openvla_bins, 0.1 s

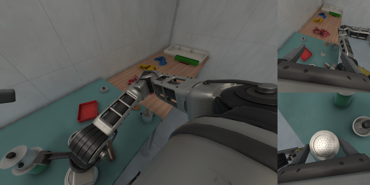R -201 269 310, -44 75 49, -38 -65 66, 88. L -260 -18 164, 44 -11 89, 84 40 -37, 110. Base. Camera 510, 0 -72 -70

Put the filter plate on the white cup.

128 130 130 128 128 128 195 128 128 128 128 128 128 255 128 128 128
